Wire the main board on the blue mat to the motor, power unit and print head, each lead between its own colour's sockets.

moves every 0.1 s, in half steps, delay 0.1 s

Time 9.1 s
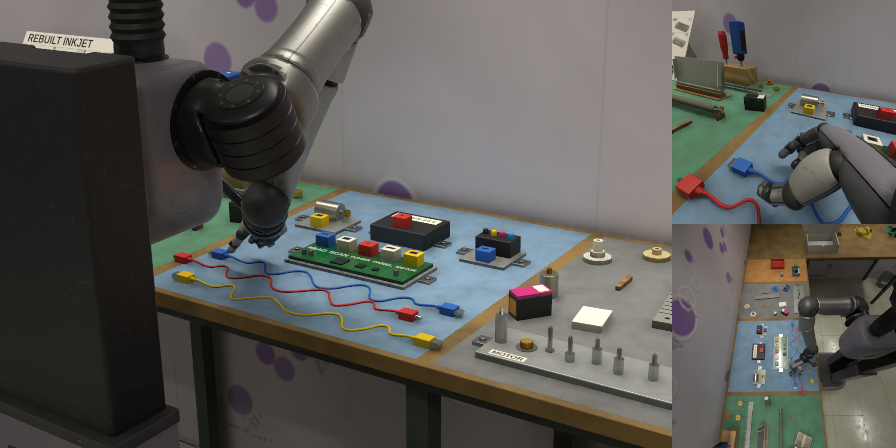C519 R454648653443571541558500581023t513515605i512564605m505537562r492534556e495552611

E628534
E608528
E574520
hold
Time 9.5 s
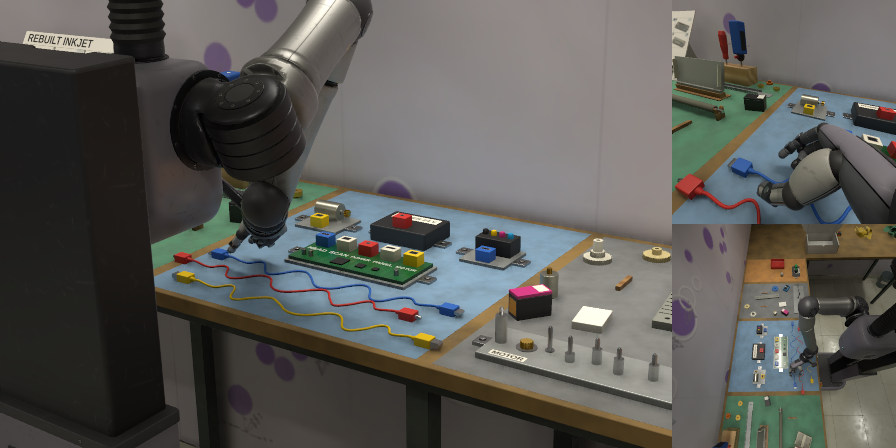C519 R454648653443571541558500581023t513515605i512564605m505537562r492534556e495552611

hold
hold
hold
hold
hold
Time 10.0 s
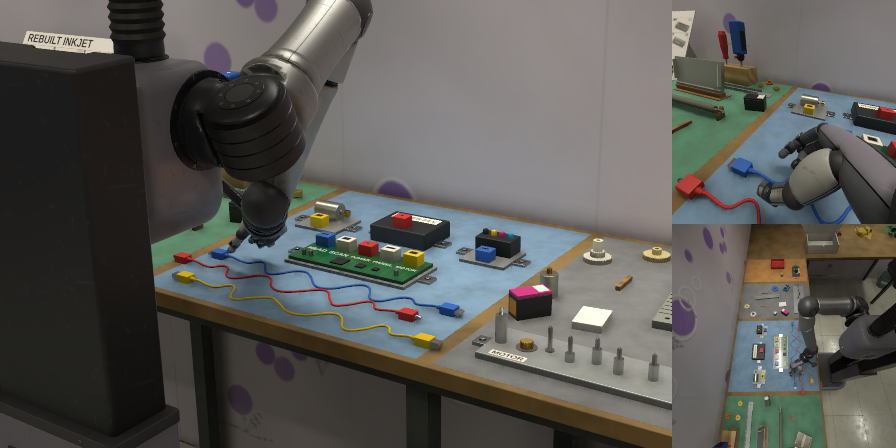C519 R454648653443571541558500581023t513515605i512564605m505537562r492534556e495552611

R497500502t500501500i500499500
R484506512t500503500i501498500e503514505
R470512523t500508499i501493499m500500498r500500498e504528510
R456520532t500502500i500499500m499500500r500500499e500542514
R452526537t500505499i500495499m500500499e501552516
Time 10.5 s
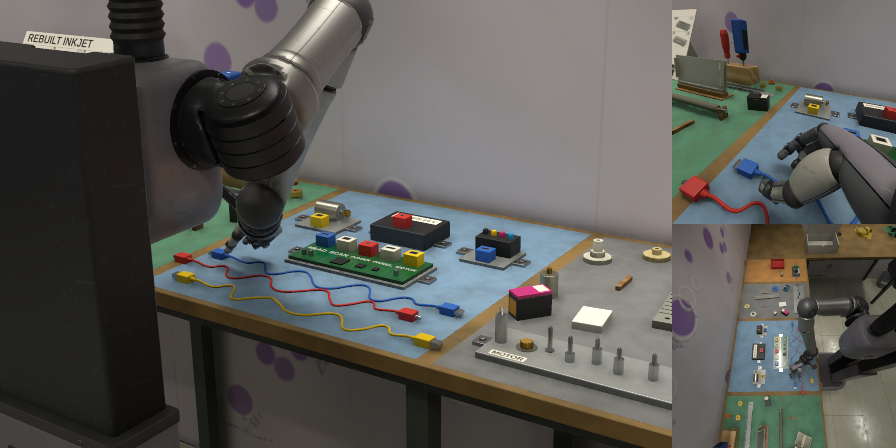C519 R451650656443571541558500581016t513519604i513560605m505537561r492534555e496554612

R463528528t500498500i500501500m500500501r500500501e501552513
R477524516t500502500i500498500
R492516505t500503501i500498501
R496510500
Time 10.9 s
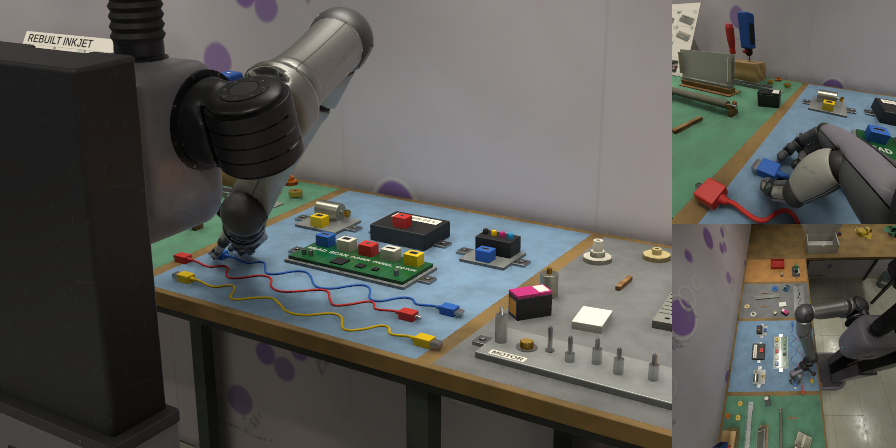C519 R446654660443571541558500581015t513520604i513559605m505537562r492534555e496562615

R499504498t500504500i500496500
Rt499505500i499495500
Ri500495500
Rt499505500i500495500
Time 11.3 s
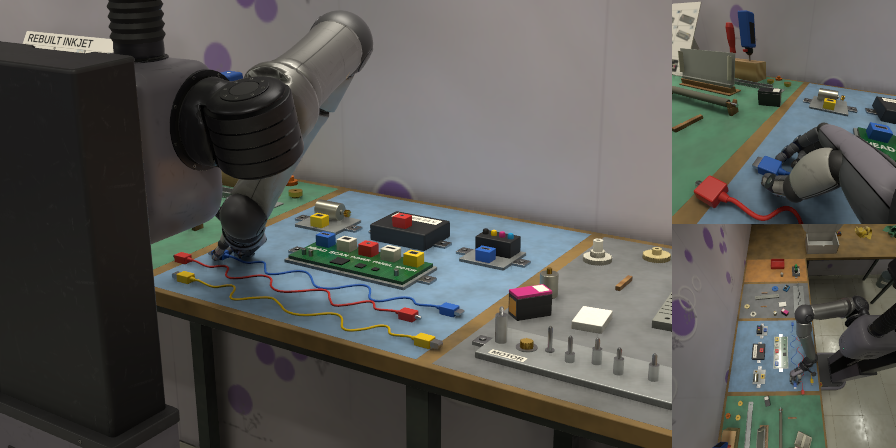C519 R445655660443571541558500581008t514525605i513555606m505537562r492534555e496563615

Rt499501500i500497500
Rt499505498i500494498r500500499
Rt500510497i501490497m500500497r500500498
Rt500513496i502488496r500500497
hold
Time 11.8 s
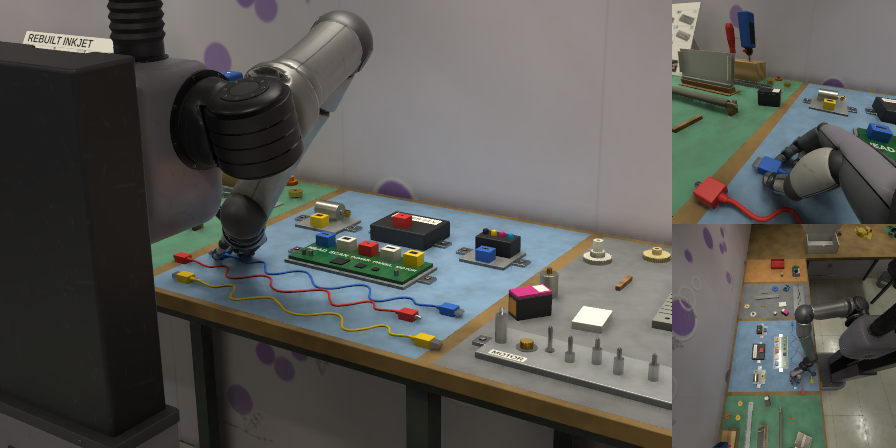C519 R446655660443571541558500581006t514526605i513553605m505537562r492534555e496563615

Rm500500497r500500498
R500492500499500498500r500500498
R502482499500498496500m500500497r500500498
R508466502502492487500t500510497i501490497m500500497r500500498
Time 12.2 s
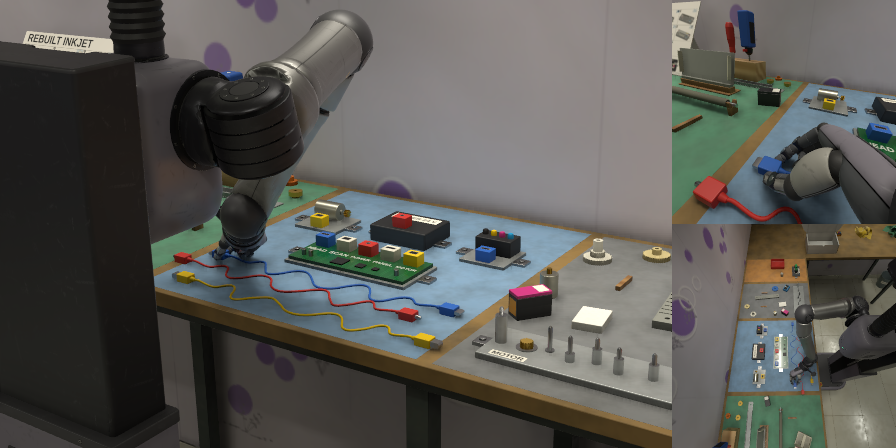C519 R446654660443571541558500581005t513527605i513552605m505537557r492534551e495563615

R517454501504484476500t501507498i501493498r500500498
R529450505507474462500t501506499i501495499r500501498
R536452506508466453500r500501499e499430475
R542454507509460447500r500501500e496434472
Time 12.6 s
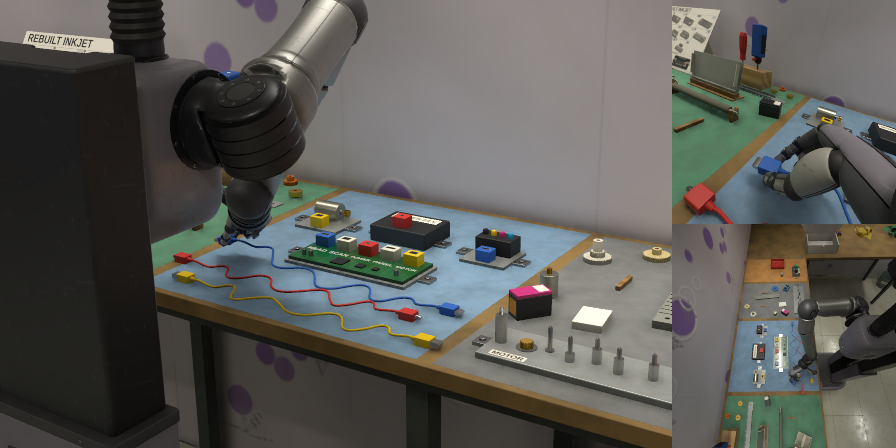C519 R449647661450578537549489587006t513526605i513553606m505537555r492534549e494554613

R542456507508460445500i500494498m500500501e488434472
R544458506510460444500e474434474
R541462505509460443500e486446473
R541468505509460443500e489454474
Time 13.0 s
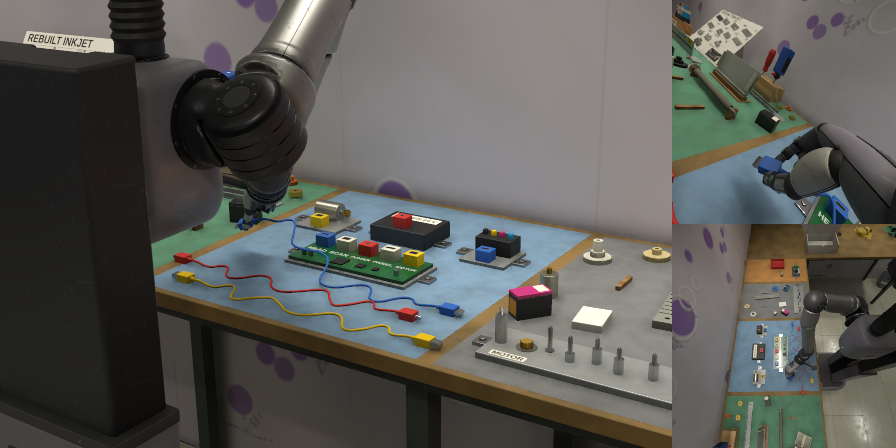C519 R458640662470590533520473594006t513527605i513553605m505537556r492535549e492542608

R543472504507460444500
R543476504507460444500e485466479
R543480504507460444500e491474482
R541486505510460444500
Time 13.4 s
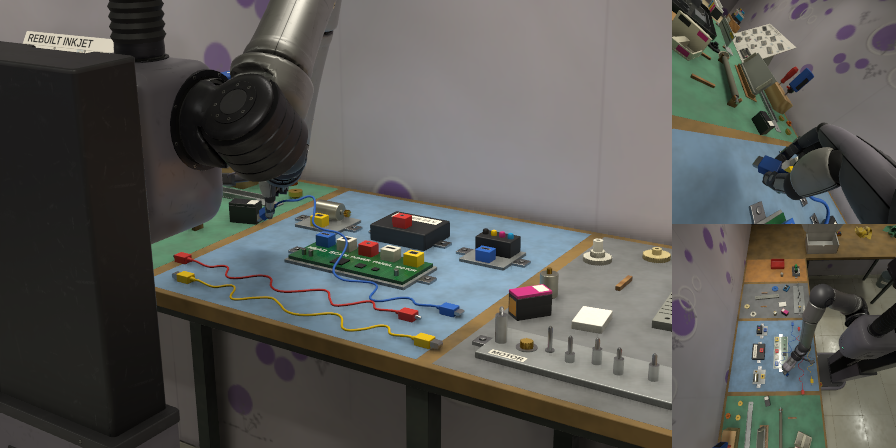C519 R466636662494594533486467593006t513527605i513553605m505537556r492535549e489534604

R543490504510460444500e492486491
R543494504510460444500e494490494
R542498502507460444500e504496495
R542502502509460443500e506500499
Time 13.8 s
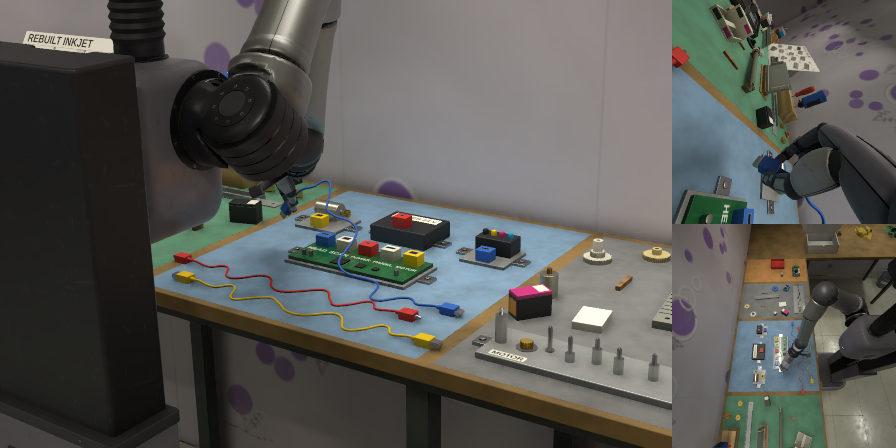C519 R474634664516590540454472584006t514527605i513553605m505537556r492535549e488532602

R543506501510460444500e509504499
R543510501508462445500e509508504
R542514502509464450500
R532520502505470459500e505516511
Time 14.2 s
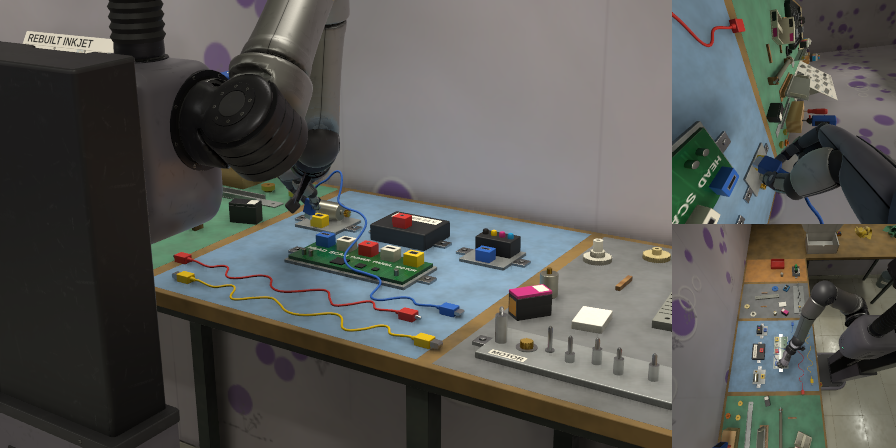C519 R482635664534579550428487569006t514527605i513553605m505537556r492535549e490532602

R522526501504478469500e511522514
R512526500e515522512
R504522500
hold
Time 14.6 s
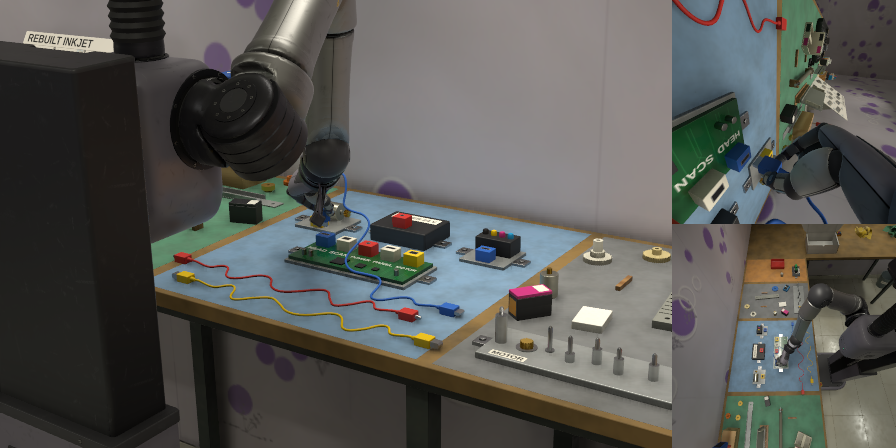C519 R487639665541571557419499559006t514527605i513553605m505537556r492535549e491535604

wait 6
R497498499
hold
hold
R498504501502498496500
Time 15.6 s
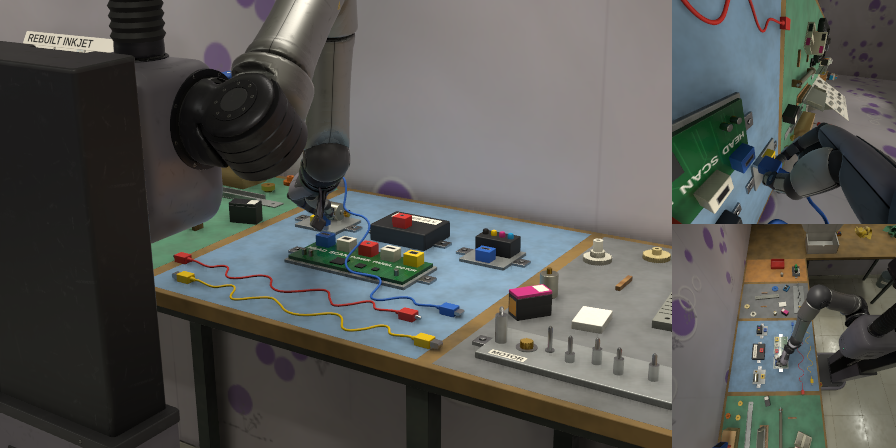C519 R486640665541571557419499559006t514527605i513553605m505537556r492535549e492537605

R500508500503498493500t500505498m500500501r500500501e505510504
R500512500i501495499e514514503
R500512500499500498500e523514500
R498508501488500507500r500500501
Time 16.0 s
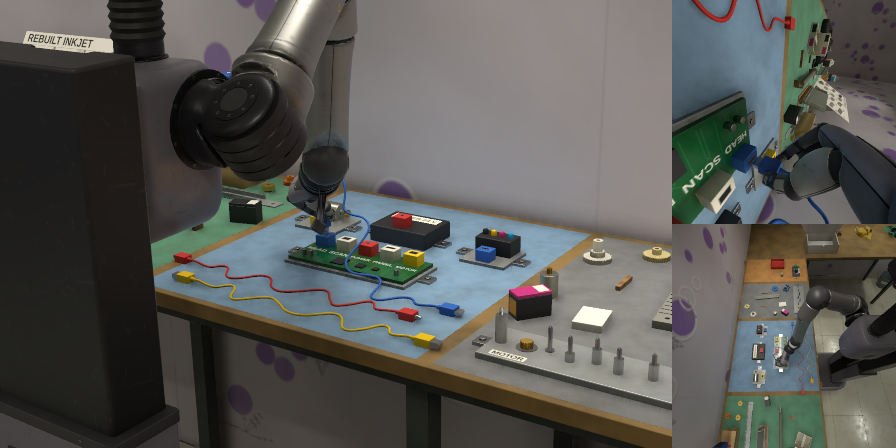C519 R486641665542570558419500558006t514526605i513553605m505537556r492535550e492538606

R499502503477500516500
R499498503470498523500
R502498503466498526500
R502498503465500524500
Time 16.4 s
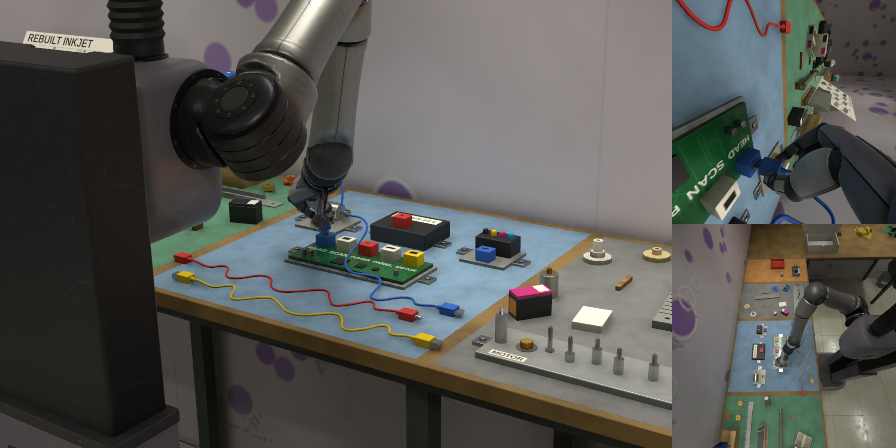C519 R486642665536578551419500558006t513527604i513554606m505537557r492535551e499538603

R502498503465500524500
R502498503465500524500
R505498504465500524500
R508498505465500524500
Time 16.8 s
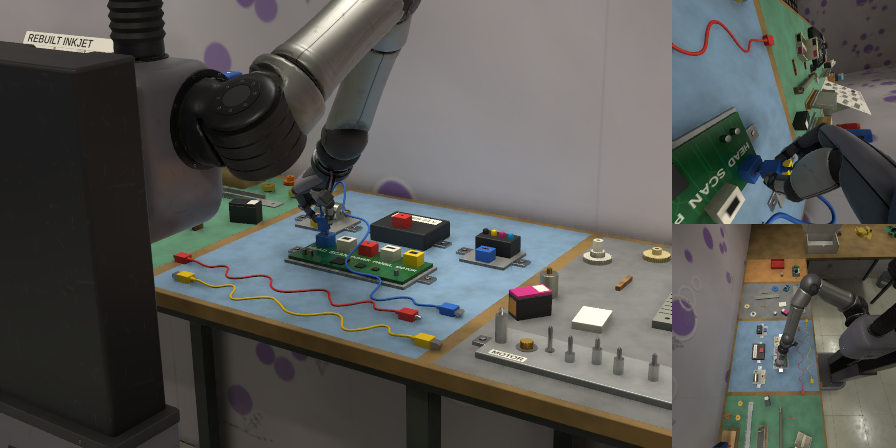C519 R486643665524591533418500558006t512527604i513553606m505537557r492535551e514544596

R505500504465500524500
R504500502465500524500
R501500502467500523500
R500500500476500518500
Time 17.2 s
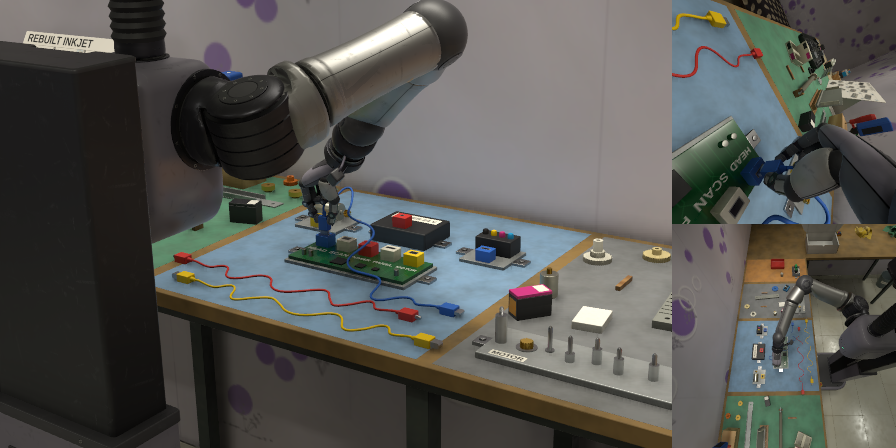C519 R487643666510599513418501558006t512527604i513554606m505537557r492535551e525558591

Rt501506499i501493498
Rt501507499i501492498m500500499r500500499
Rt501508498i501491497
Ri501490497m500501498r500501498
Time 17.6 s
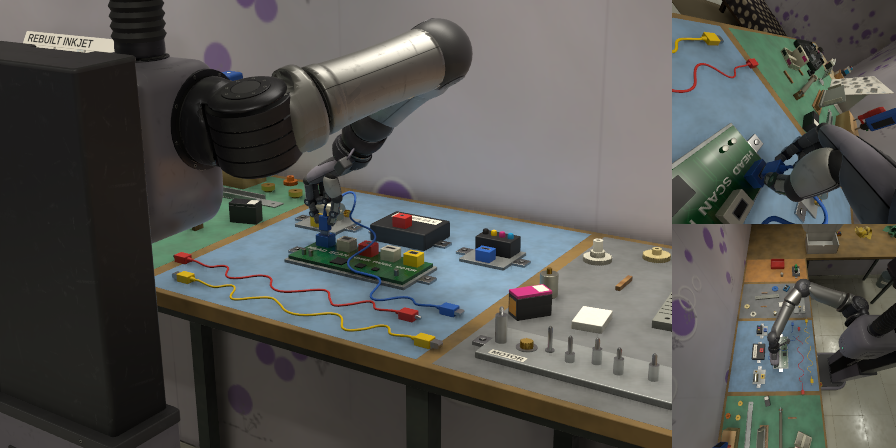C519 R487643665502600503418500558006t512527604i513553606m505537556r492535550e526563591

Rt502509497
Rt502508498r500501498
Rt502509497m500500499
R497500499t502510497i502490497
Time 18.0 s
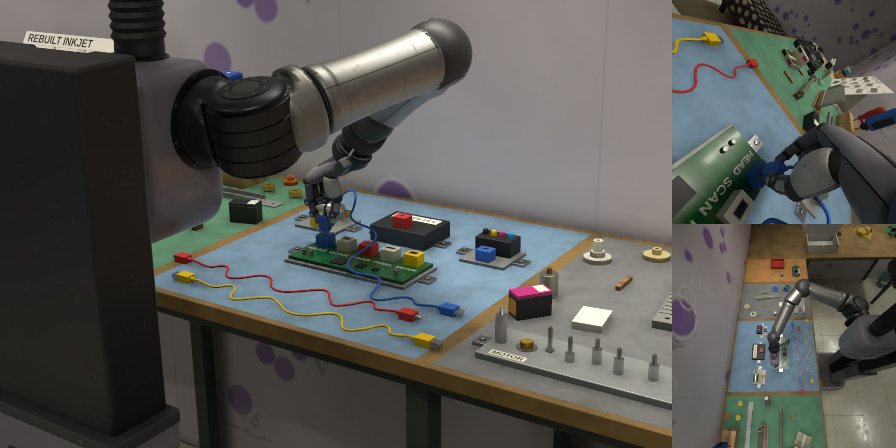C519 R487643665502600503418500558006t511527604i513553605m505538554r491536548e526563591

R496502498506506499500t503517494i503483494
R497502495514512496500t504525490i505475489
R499504494517514497500
R500508496513514499500m500500499
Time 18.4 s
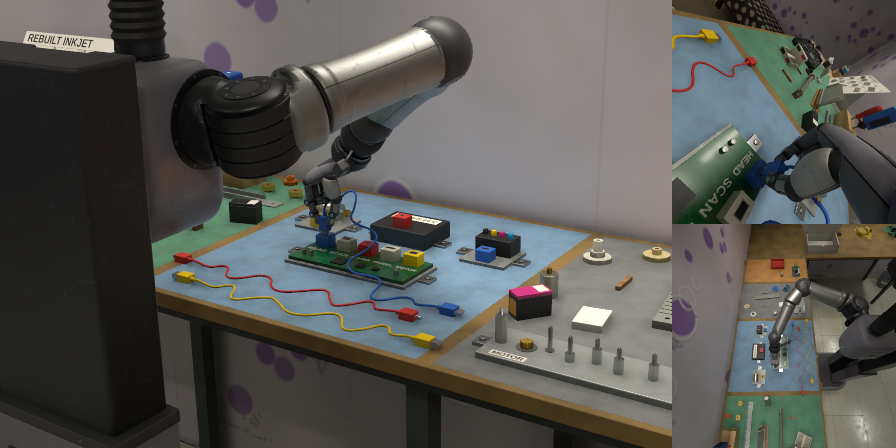C519 R487643665503600506420499560005t511528604i513552605m506538554r491536548e527562590

R500510500508512502500
R501514502505510504500r500500499
R500516500
R497518499498498501500
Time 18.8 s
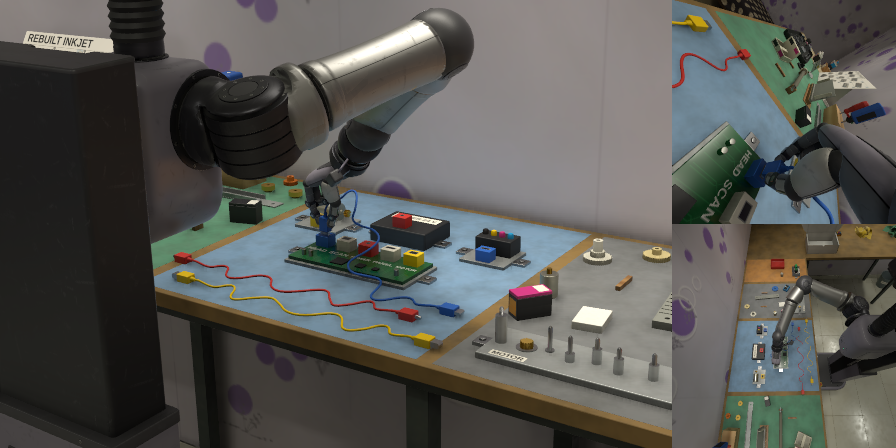C519 R487643665504599512425495566005t511528604i513552605m506538553r491536547e527560589

R496520500496492498500
R496522500494490494500
R498522501499498498500
R500520500503510505500
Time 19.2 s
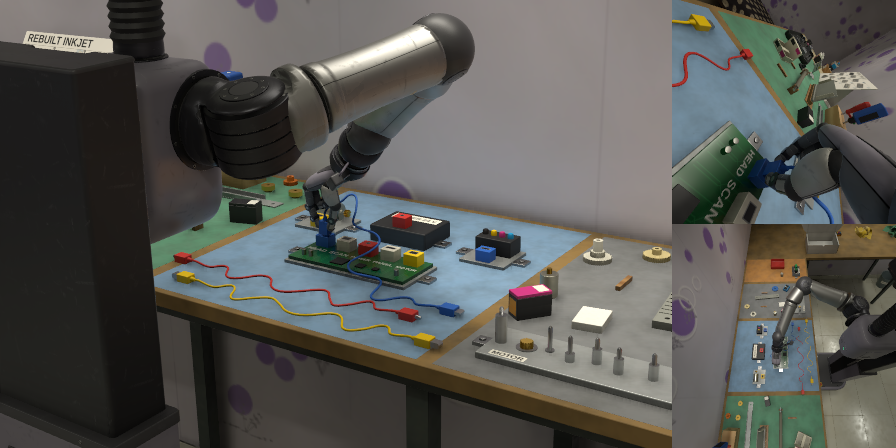C519 R487645665504599511424495564005t511528604i513552605m506538553r491536547e527562590

R501522502504512507500
R501522502499506503500
hold
R499522503496496498500
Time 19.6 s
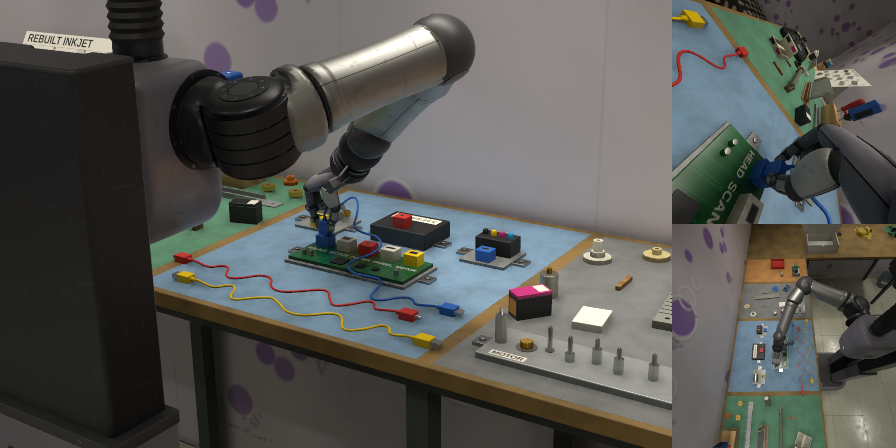C519 R487645665502599514427492568004t510528604i513552605m506538553r491536547e527562589

hold
hold
R501520502498498501500
hold
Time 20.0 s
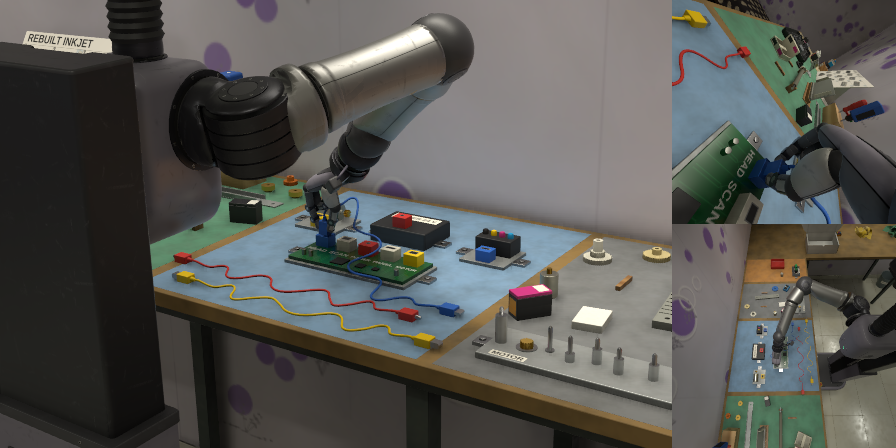C519 R487645665503599513426493567004t510528604i513552605m506538552r491536547e527562590

hold
R498512501
R498504501
R498502501t504517494i503483494m500500502r500499502
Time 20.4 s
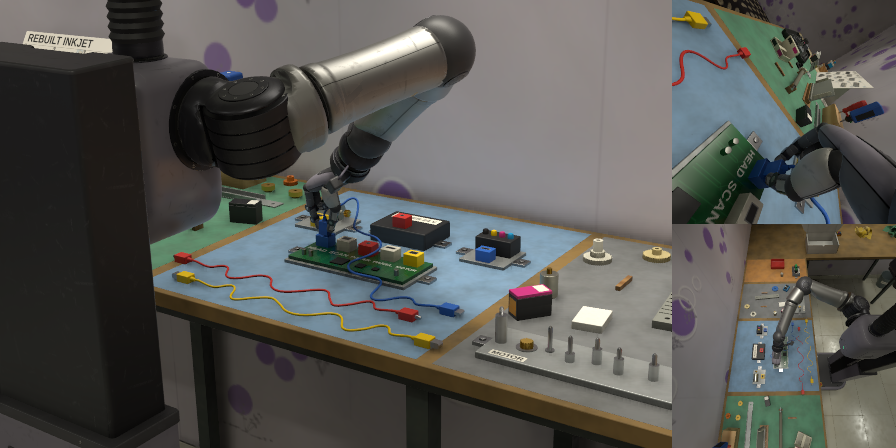C519 R487645665502599513425493566005t511528604i513552605m506538552r491536547e527562589

Rt503502499i501498499m500499506r500498505
Rt502491500i500508500m500500506r500499506
Rt502490500i500510500m500500505r500500506
Rt501490500i499510500r500499504
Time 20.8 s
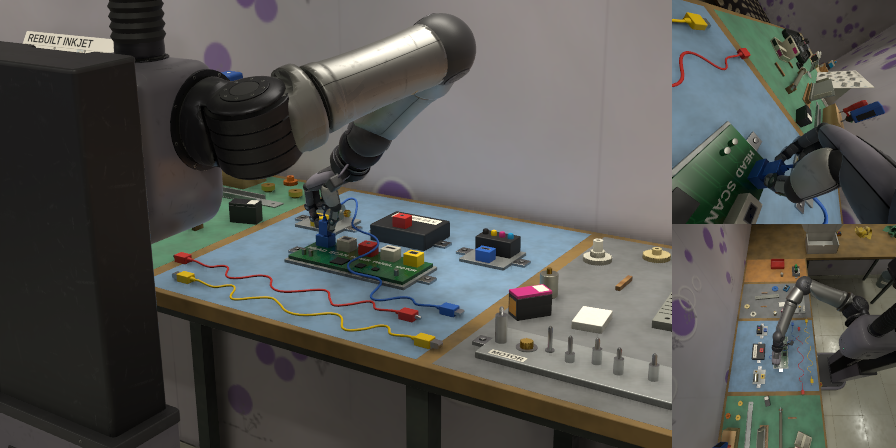C519 R487645665502599513425493566008t512525604i513554605m506537557r492535551e527561589

Rt500496500i499504500m499500507
Rm499500507
R497500499t500499500i500501500m499500507
R494494499
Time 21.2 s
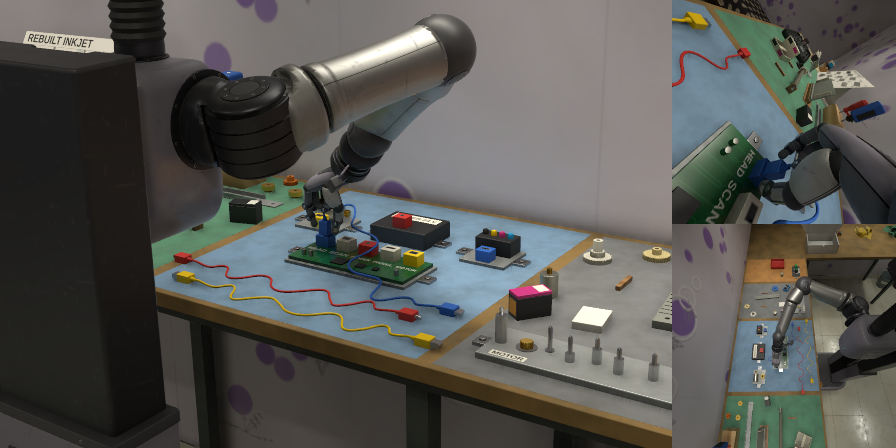C519 R487645665502599513425493566020t513517604i512562605m505536562r492534555e527562589

R492486495t500498500i500501500
R487474487499498498500m500501503
R487464480496494498500
R496460467491484496500m501500500
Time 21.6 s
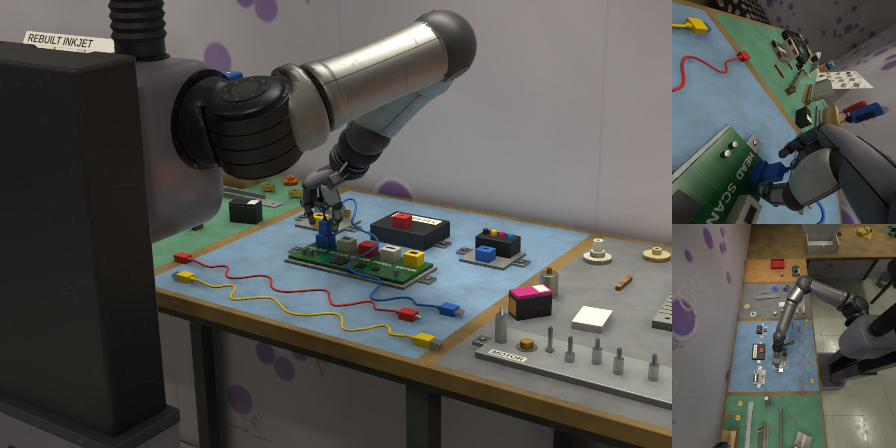C519 R486643664502599512425493566022t512515604i513564605m505536566r492534555e527560588

R511462458483472496500m500500499
R527470448474460495500m500500498
R538480441468450494500
R544486435464444494500m500500498
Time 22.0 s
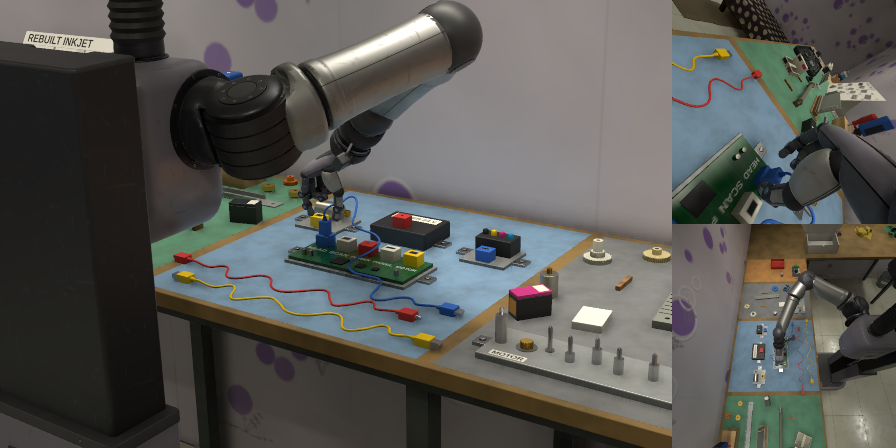C519 R487637657504600504417501555023t512515604i513564605m505536565r492534555e529557584

R544488435464442494500
R546492434462442495500
R543496433461440494500m500500499
R543504433462440493500
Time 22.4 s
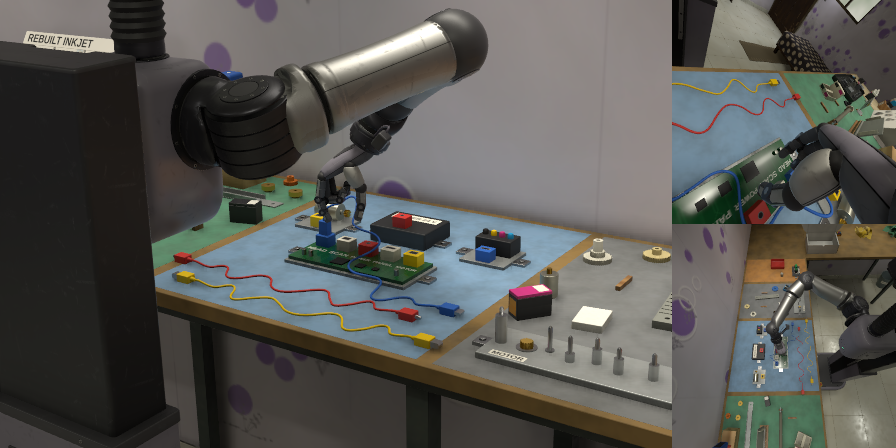C519 R496635645509599485403512523023t512515604i513564605m505536563r492534555e530559583

R543508433462440493500
R545514432462442493500e488516526
R545518432462442493500
R543522433462442493500
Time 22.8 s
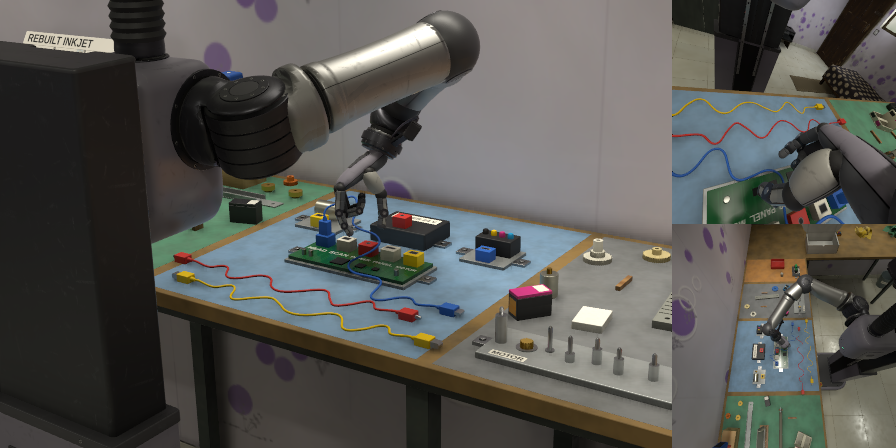C519 R504636633521593469403516485023t512515604i513564605m505536563r492534555e528561588

R542528431462442493500
R542532431462442493500
R542534431462442493500
R540536432464444492500
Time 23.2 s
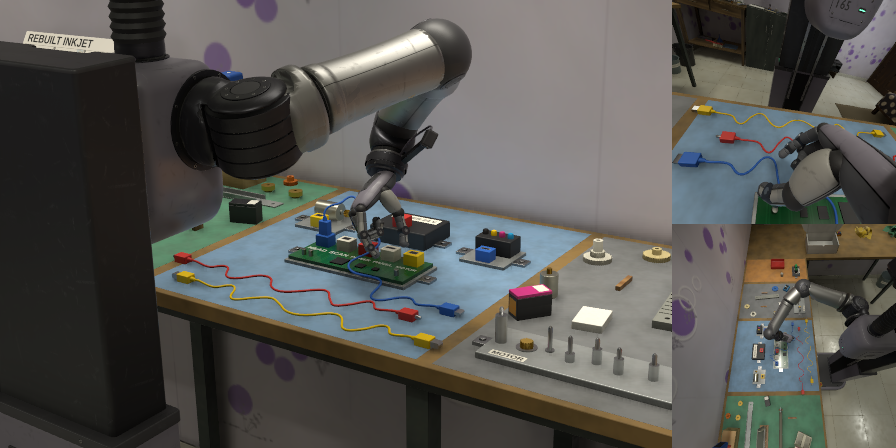C519 R513641621537584459415513449023t512515604i513564605m505536563r492534555e526564592

R538536436467446492500
R529530449474458495500e495520510
R520522464481470496500e497518507
R511512479489484497500
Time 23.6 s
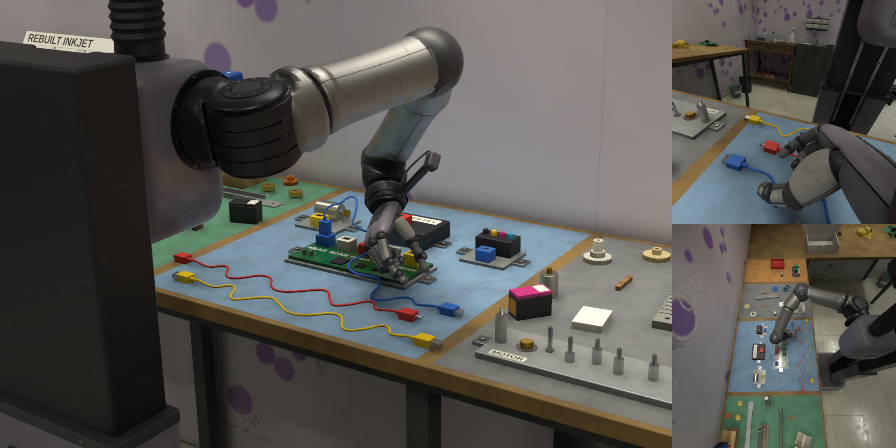C519 R520646610553573458436503423023t512515604i513564605m505536563r492534555e524567595

hold
hold
hold
R510504486t500503500i500497500
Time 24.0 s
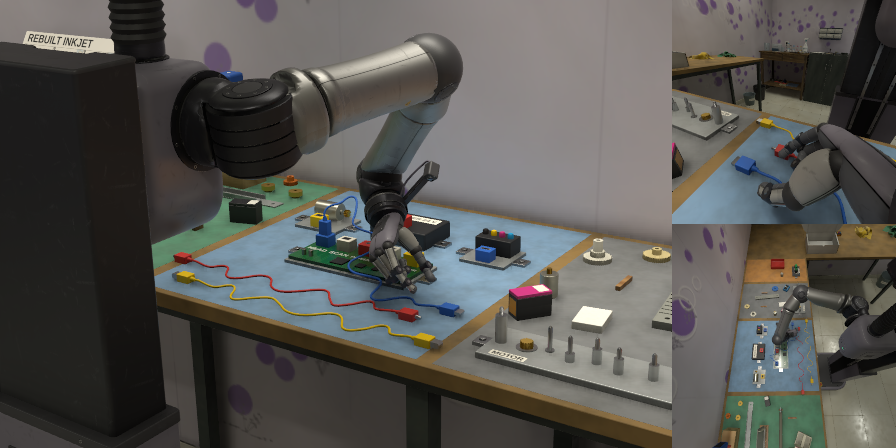C519 R522648607557571458442499419023t512515604i513564605m505536563r492534555e524568595

R525512472t500504500i500496500m500500499
R537520461502498499500t500503500i500498500
R539526457t500503500i500497500
R528528469t501507499i501493499m500500499r500500499
